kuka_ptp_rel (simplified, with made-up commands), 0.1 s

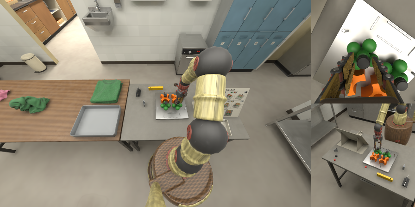R joints 29 11 38 97 1 33 135, 477 -244 923, 0 1 -100, -27 96 0, 42. Torso joints 260. Base. Camera 42 162 1739, 51 -20 -84, -37 -93 0

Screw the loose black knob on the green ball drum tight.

PTP_REL {A1 0.02, A2 0.05, A3 -0.02, A4 -0.08, A5 -0.03, A6 0.18, A7 -11.82}
